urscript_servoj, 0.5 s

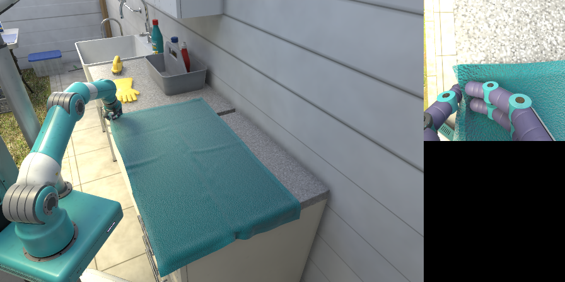R joints -102 55 56 0 45 39, -106 612 889, -23 47 -85, 73 66 17, 4, tips 0 -37 122, 10 -20 112, -10 -18 112. Torso joints 490. Camera 671 -350 1578, -25 77 -58, 95 31 0
servoj([-1.7866, 0.9647, 0.9752, 0.0069, 0.7780, 0.6770])
rq_move(246)
set_thumb([0.000, -0.037, 0.122])
set_index([0.010, -0.020, 0.112])
set_middle([-0.010, -0.018, 0.112])
set_torso([0.490])

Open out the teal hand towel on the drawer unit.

servoj([-1.7862, 0.9649, 0.9567, -0.0320, 0.7928, 0.6996])
rq_move(255)
set_thumb([0.000, -0.003, 0.112])
set_middle([-0.010, -0.019, 0.112])
